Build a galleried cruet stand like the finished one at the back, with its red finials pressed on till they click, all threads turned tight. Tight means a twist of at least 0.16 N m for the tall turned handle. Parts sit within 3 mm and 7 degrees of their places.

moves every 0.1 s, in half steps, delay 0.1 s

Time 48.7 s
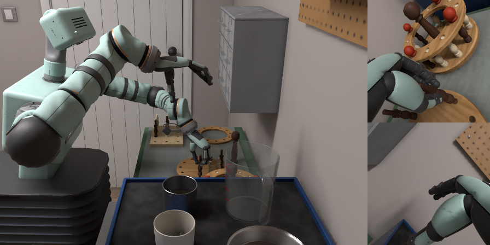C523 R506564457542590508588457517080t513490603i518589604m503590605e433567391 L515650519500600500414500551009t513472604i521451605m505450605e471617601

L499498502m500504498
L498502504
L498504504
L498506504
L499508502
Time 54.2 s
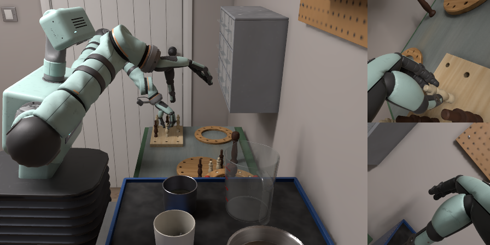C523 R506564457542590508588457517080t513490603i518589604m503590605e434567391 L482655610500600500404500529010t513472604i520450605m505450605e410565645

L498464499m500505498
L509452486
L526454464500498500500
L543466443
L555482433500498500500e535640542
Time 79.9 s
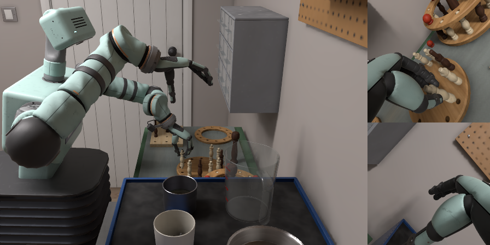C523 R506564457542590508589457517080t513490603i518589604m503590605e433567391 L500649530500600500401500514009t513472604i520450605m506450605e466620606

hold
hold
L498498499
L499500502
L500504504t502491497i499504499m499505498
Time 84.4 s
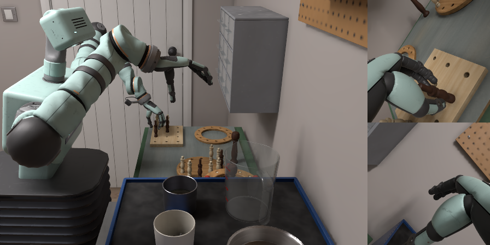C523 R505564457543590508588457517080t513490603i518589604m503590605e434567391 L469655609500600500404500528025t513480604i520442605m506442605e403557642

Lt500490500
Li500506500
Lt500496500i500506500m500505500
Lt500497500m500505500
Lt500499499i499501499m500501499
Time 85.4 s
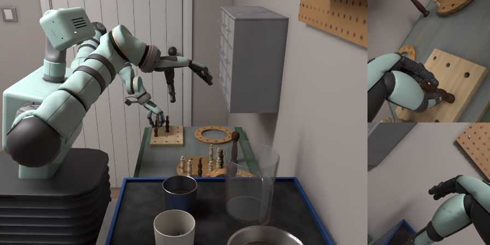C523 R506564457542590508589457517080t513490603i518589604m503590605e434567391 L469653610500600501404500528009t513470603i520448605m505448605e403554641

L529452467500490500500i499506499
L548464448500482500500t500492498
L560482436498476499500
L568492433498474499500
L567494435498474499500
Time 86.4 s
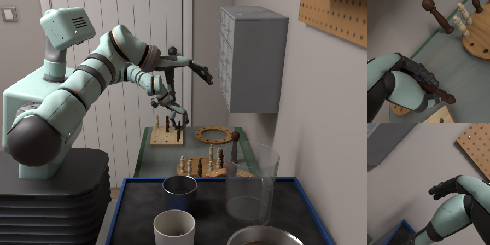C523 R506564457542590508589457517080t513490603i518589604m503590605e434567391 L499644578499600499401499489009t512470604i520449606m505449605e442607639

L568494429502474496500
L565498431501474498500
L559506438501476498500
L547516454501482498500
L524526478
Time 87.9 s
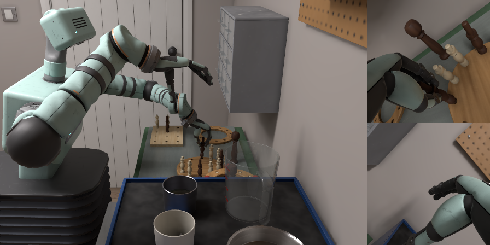C523 R506564457542590508588457517080t513490603i518589604m503590605e434567391 L519652557500600500406500465009t512470604i520449606m505449605e463615616

L497508501
L497508501t501495499i499503499m500502499
L497504501t500499500i500501500m500501500
L497500501t500501500i500499500m500499500
Lt500501500i500498500m500498500
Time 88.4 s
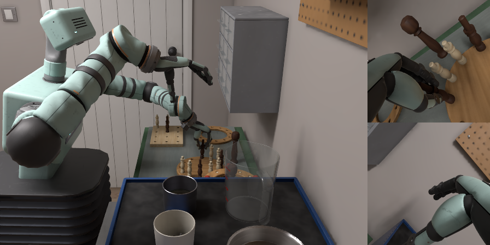C523 R506564457542590508588457517080t513490603i518589604m503590605e434567391 L519654557500600500406500465011t512472604i520449606m505448605e463617616

Lt500502500i500497500m500497500
Lt500503500i500497500m500497500
Lt500506500i500494500m500495500
hold
Lt501504500
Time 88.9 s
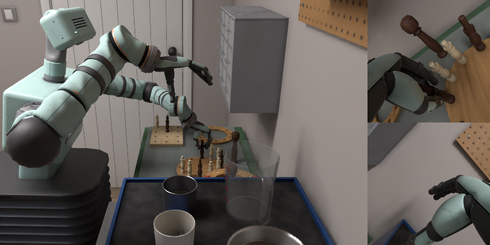C523 R506564457542590508588457517080t513490603i518589604m503590605e434567391 L519654557500600500406500465022t512477604i520443606m505443605e463617616

Li500499500
L497490501t501502500
L496470503t500501500
L490456515500502500500
L471464546500510500500
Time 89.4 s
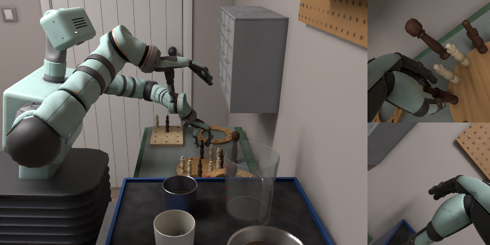C523 R506564457542590508588457517080t513490603i518589604m503590605e434567391 L518649559500600500406500466025t513479604i520442606m505442605e463614617

L453478573500518500500
L446488585500522500500
L444494588500522500500
L443496590500520500500
L446496589499520502500
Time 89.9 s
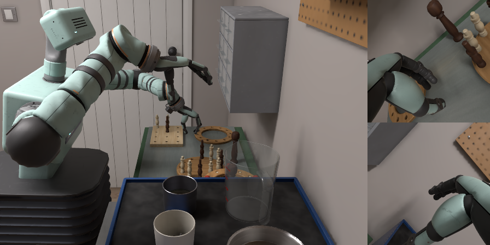C523 R506564457542590508588457517080t513490603i518589604m503590605e434567391 L505646581501600500401501484025t513479604i520442606m505442605e440605640

L446496587499522502500
L444496588500522500500
L444496588500520500500
L445496587500522500500
L446496585500522500500
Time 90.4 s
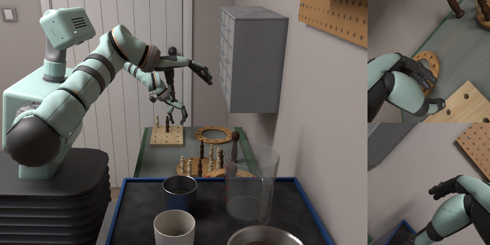C523 R505564457543590508588457517080t513490603i518589604m503590605e434567391 L491646606501600500400501505025t513479604i520442606m505442605e412572647

L448500579499520502500
L456516568499516502500
L467534550500512500500
L481542526
L494536508
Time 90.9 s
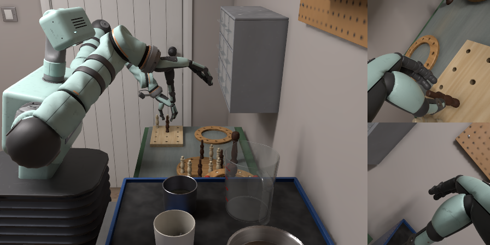C523 R506564457542590508589457517080t513490603i518589604m503590605e434567391 L481653622500600500402500519025t513479604i520442606m505442605e409557641

L498518499500500500500
hold
hold
L496496498
Lt500496500i500505500m500504500
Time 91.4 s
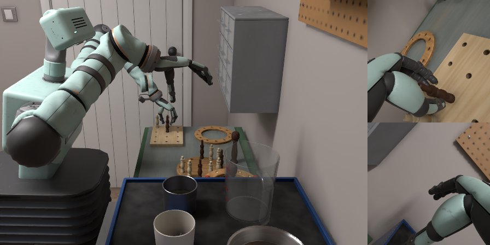C523 R506564457542590508588457517080t513490603i518589604m503590605e434567391 L481655622500600500402500519025t513479604i520442606m505442605e409560643

Lt500495500i500506500m500505500
Li500506500
Lt500496500i500506500m500505500
Lt500496500m500505500
Lt500496500
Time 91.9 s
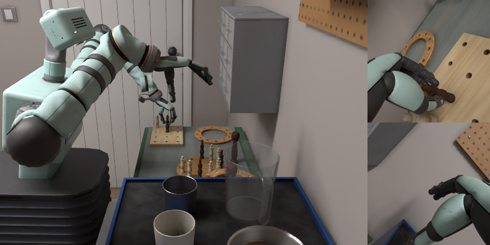C523 R506564457542590508588457517080t513490603i518589604m503590605e434567391 L481655622500600500402500519012t513474604i520449606m505448605e409559643

Lt500499500i500503499m500500499
Lt501495498i499504498m500501499
L496490498t501493498i499505498m500502499
L496470498t501494498i499504499
L499454488
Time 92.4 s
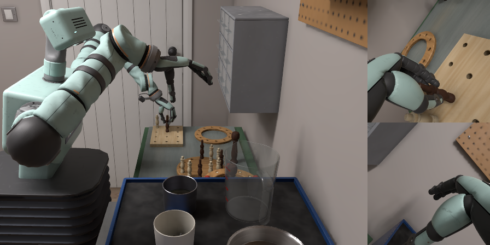C523 R506564457542590508588457517080t513490603i518589604m503590605e434567391 L481653622500600500402500519010t513473604i520450605m505450605e409556641

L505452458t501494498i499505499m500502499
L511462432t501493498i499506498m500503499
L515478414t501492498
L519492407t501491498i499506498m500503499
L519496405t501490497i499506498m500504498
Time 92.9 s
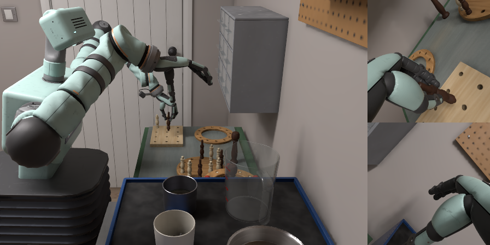C523 R506564457542590508588457517080t513490603i518589604m503590605e434567391 L485645603500600501402500519009t513472604i520451606m505450605e411561643

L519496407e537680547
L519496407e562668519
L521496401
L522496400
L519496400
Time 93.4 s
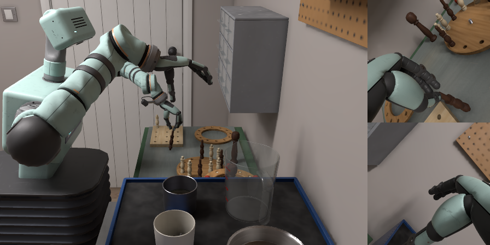C523 R506564457542590508588457517080t513490603i518589604m503590605e434567391 L491645577500600500402500519000t514465602i520456604m505454603e429601646

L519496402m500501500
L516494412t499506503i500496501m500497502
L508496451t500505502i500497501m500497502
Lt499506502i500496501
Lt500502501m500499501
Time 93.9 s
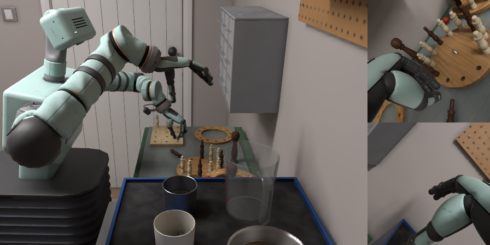C523 R506564457542590508589457517080t513490603i518589604m503590605e434567391 L494644559500600501402500519004t513469604i520453605m505452605e447611634

L497496501t500501501
Lt500504501i501494501m500502499
Lt499515503i499483503m499510489
Lt500527502i497470502m499515473
L497498501t500532499i494471499m500510464
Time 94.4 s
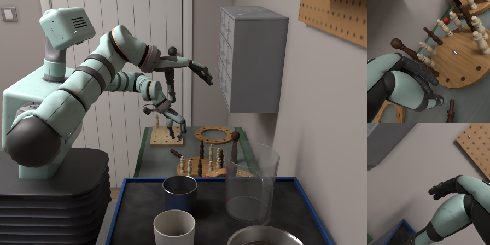C523 R506564457542590508589457517080t513490603i518589604m503590605e434567391 L494644559500600500402500519021t512482607i519436608m504461594e447611634

Lt501526497i495476496m501503471
Lt500518496i495486496m501499484
hold
Lm500499496
hold
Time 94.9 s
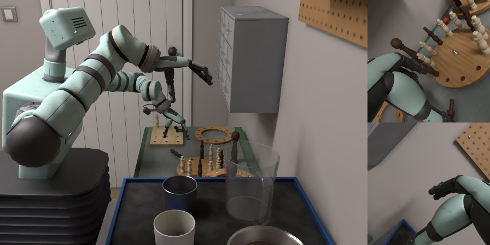C523 R506564457542590508588457517080t513490603i518589604m503590605e434567391 L494644559500600500402500519059t512510603i513412604m505464564e447611634

Li500499500
Lt500494501i500506501
L498500504504492500500t500488501i500513501
L499504506508484502500t500484501i500516501
L499506506510482503500t500487500i500513500
L498506508510480503500t500488500i500513500
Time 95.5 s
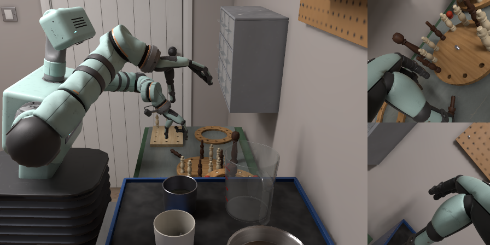C523 R506564457542590508588457517080t513490603i518589604m503590605e434567391 L494646560499600505400498509038t512496604i513427605m505463562e450611632

L500506509510478503500t500486500i500513500
L500506509513478502500t500486500i500512500
L498506508513478502500t500497500i500502500
L498506508512478503500t501494499i501505499m500500498
L498508508512478503500t501500500i500503500m500500501
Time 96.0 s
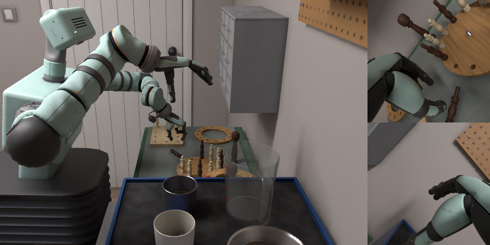C523 R506564457542590508588457517080t513490603i518589604m503590605e434567391 L494648563494599515401496488020t512483604i513439605m505463562e457609627

L499508511510476503500t500497500m500500501
L499506511510476503500t500500501i500500501m500500501
L498506508513478502500t500496500i500503500
L498508508513478502500t500499500i500501500
L500508509512478503500t500497499i500503499e527462476
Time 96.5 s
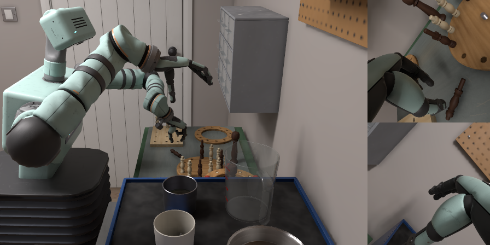C523 R506564457542590508588457517080t513490603i518589604m503590605e434567391 L494651566488596524406497466014t513479605i513443605m505463562e463603621

L500506509512478503500t500499500i499500500e528452474
L498506508510478503500e527454471
L498508508510478503500e526460466
L500510509510478503500e524464465
L499512506508480502500e519476469
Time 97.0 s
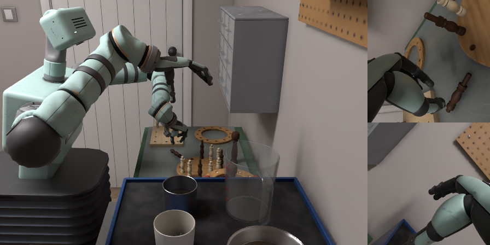C523 R506564457543590508588457517080t513490603i518589604m503590605e434567391 L494654568480593530415499447013t513478604i512443605m505463562e470590613

L499514506508484502500e515488474
L498518504e511496483
L498522504e505504489
L498516504e502504496
hold
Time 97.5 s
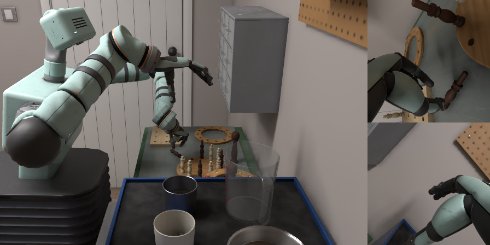C523 R506564457543590508588457517080t513490603i518589604m503590605e433567391 L495660570477592532419501441013t513478604i512443605m505463562e473588608

hold
hold
L498510504
L497522507
L496526505
L496524503
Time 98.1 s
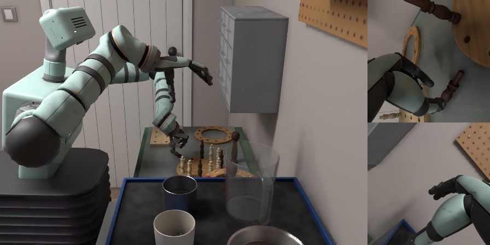C523 R506564457542590508588457517080t513490603i518589604m503590605e433567391 L494663570477592532419501441013t513478604i512443605m505463562e472592609

L497522501
L497518501
L497510501
hold
hold
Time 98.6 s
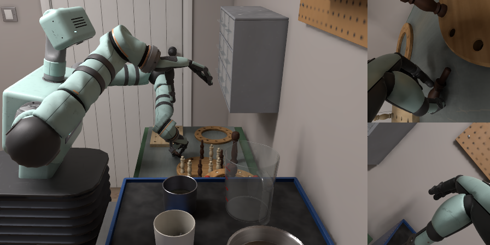C523 R506564457542590508588457517080t513490603i518589604m503590605e433567391 L494669570477592532419501441013t513478604i512443605m505463562e472595608

hold
Lt500495500i501505500
L499498502
Li501506500
Lt499496500i500505500
Lt499496500i500505500
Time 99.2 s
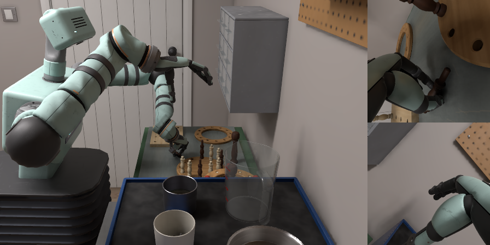C523 R506564457542590508588457517080t513490603i518589604m503590605e433567391 L494669571477592532419501441006t513474605i513448606m505463562e472595608

Lt500498499i500503499
Lt501493498i501508497m500500499
Lt502488496i502512495m500500497
L497494501t502486495i502513495
L497480501m500500497
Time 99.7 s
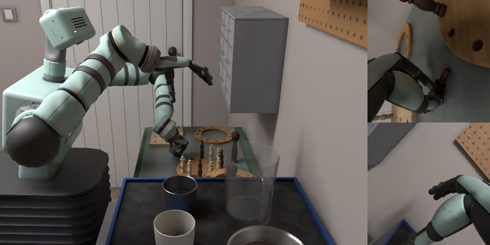C523 R506564457542590508588457517080t513490603i518589604m503590605e433567391 L494668571477592532419501441004t513473604i513450605m505463560e472595608

L498466499m500500497
L498458499
L497456501m500500497e497476510
L499458502499498502500e497478505
L500466500e501470498
